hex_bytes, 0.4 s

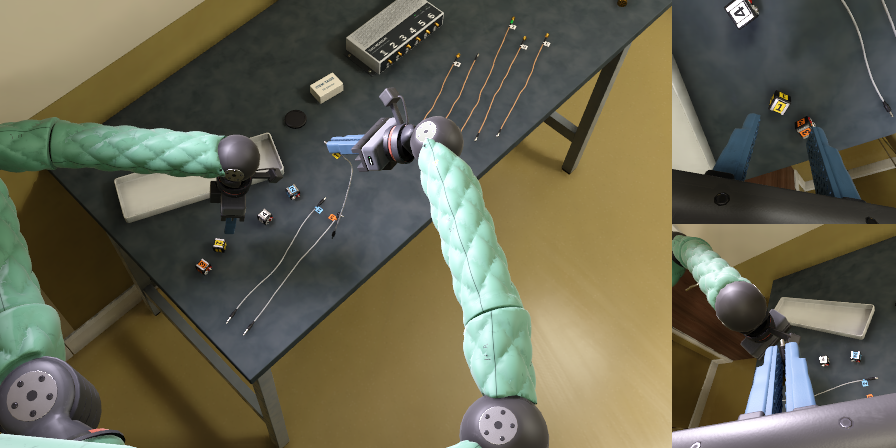R -20 1203 848, -82 48 32, 50 29 82, 5. L -249 1458 842, -19 98 -7, 9 -5 -99, 44. Camera 1581, -1 87 49, 100 2 0

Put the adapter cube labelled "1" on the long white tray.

7F37E678E6A154A536FFF7A1829A419524C5A4187E
